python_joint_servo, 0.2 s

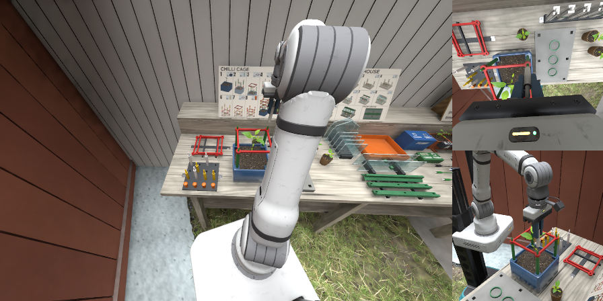R joints 30 16 92 0 73 -11, 498 -254 349, -1 1 -100, -33 -94 0, 14. Torso joints 465. Base. Head -18 48. Camera -1 126 735, 64 -21 -74, -31 -95 0
arm.servo_j([0.528, 0.273, 1.610, 0.002, 1.268, -0.195])
arm.gripper.move(0.014)
torso.move(0.465)
base.move(0.000, 0.000, 0.000)
head.move(-0.313, 0.837)

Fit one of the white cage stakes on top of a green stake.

arm.servo_j([0.528, 0.276, 1.633, 0.003, 1.242, -0.196])
arm.gripper.move(0.000)
head.move(-0.311, 0.837)
